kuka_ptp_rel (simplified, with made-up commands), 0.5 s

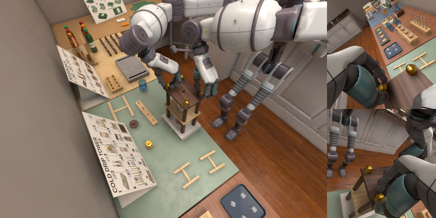R joints 116 30 -82 69 126 -101 -91, 759 -104 333, 0 1 -100, -73 68 0, 21, tips 21 35 153, 34 75 155, 9 76 154. L joints 143 15 -116 98 104 -105 160, 672 29 332, 0 -1 -100, -5 -100 1, 18, tips 21 -38 153, 34 -76 154, 9 -76 154. Torso joints 469. Base. Camera 1063 317 861, -31 -49 -82, -81 58 -4

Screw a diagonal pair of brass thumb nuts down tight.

R: PTP_REL {A1 2.26, A2 12.82, A3 -3.55, A4 19.44, A5 -10.53, A6 32.45, A7 49.17}
R: GRIP(0.5)
R: SET_thumb({thumb_x 2.5, thumb_y 25.9, thumb_z -8.7})
R: SET_index({index_x -2.4, index_y -12.4, index_z -4.6})
R: SET_middle({middle_x -1.5, middle_y -13.4, middle_z -5.8})
L: PTP_REL {A1 2.37, A2 10.59, A3 1.03, A4 16.05, A5 -23.94, A6 18.21, A7 -38.81}
L: GRIP(0.2)
L: SET_thumb({thumb_x 2.4, thumb_y -20.8, thumb_z -8.5})
L: SET_index({index_x -2.3, index_y 12.0, index_z -3.8})
L: SET_middle({middle_x -1.0, middle_y 10.3, middle_z -4.6})
SET_torso({t1 -1.0})
